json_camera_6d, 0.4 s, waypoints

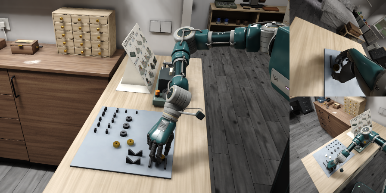R 62 215 986, -3 88 48, -62 36 -70, 36, tips 15 21 124, 24 73 126, 6 73 126, -10 40 66, -22 39 59. Base. Camera 695, 2 -87 -49
{"arm": {"position": [0.062, 0.215, 0.986], "rotation": [0.785, 0.317, -0.532, -0.618, 0.360, -0.699], "gripper": 0.036, "thumb": [0.015, 0.021, 0.124], "index": [0.024, 0.073, 0.126], "middle": [0.006, 0.073, 0.126], "ring": [-0.010, 0.040, 0.066], "little": [-0.022, 0.039, 0.059]}, "base": [0.000, 0.000, 0.000]}

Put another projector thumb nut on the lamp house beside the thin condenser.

{"arm": {"position": [0.063, 0.215, 0.986], "rotation": [0.786, 0.317, -0.531, -0.618, 0.360, -0.699], "gripper": 0.025, "thumb": [0.015, 0.027, 0.124], "index": [0.024, 0.065, 0.126], "middle": [0.006, 0.065, 0.126], "ring": [-0.010, 0.040, 0.066], "little": [-0.022, 0.039, 0.059]}, "base": [0.000, 0.000, 0.000]}
